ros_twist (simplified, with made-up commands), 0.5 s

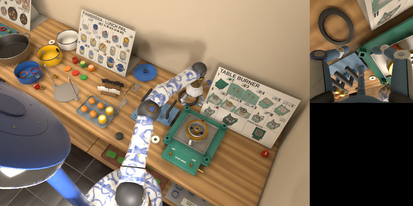R 679 41 968, -1 1 -100, -87 -49 0, 62, tips 0 -40 142, 32 19 140, -35 20 143. Base. Camera -115 -216 2079, 49 31 -81, 54 -84 1

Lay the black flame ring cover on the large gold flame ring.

twist: {linear: {x: 0.039, y: 0.032, z: -0.035}, angular: {x: 0.00, y: 0.00, z: -0.10}}
gripper: {position: 0.048}
thumb: {thumb_x: 0.000, thumb_y: 0.011, thumb_z: -0.012}
index: {index_x: -0.013, index_y: -0.006, index_z: -0.011}
middle: {middle_x: 0.013, middle_y: -0.008, middle_z: -0.014}
cmd_vel: {linear: {x: 0.000, y: 0.000}, angular: {z: 0.000}}
